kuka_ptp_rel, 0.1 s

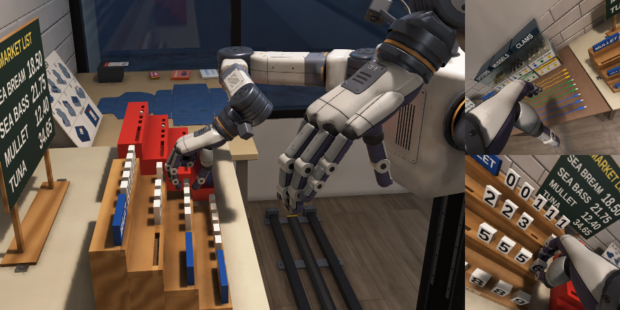R joints 87 42 -90 123 -142 92 -87, 549 -140 108, 20 -4 -98, 96 -21 21, 22, tips 15 28 124, 24 65 125, 7 66 125, -10 40 66, -21 39 60. L joints 121 72 -81 93 -92 93 -159, 511 433 365, 0 0 -100, -100 0 0, 96, tips 15 12 123, 21 -106 124, 4 -106 125, -13 -107 122, -28 -104 102. Torso joints 646. Camera 778 891 620, -28 -88 -39, -95 31 -1

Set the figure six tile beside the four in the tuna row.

R: GRIP(20.4)
R: SET_thumb({thumb_x 0.0, thumb_y 2.7, thumb_z 0.1})
R: SET_index({index_x 0.0, index_y -2.0, index_z 0.0})
R: SET_middle({middle_x 0.0, middle_y -2.5, middle_z 0.0})
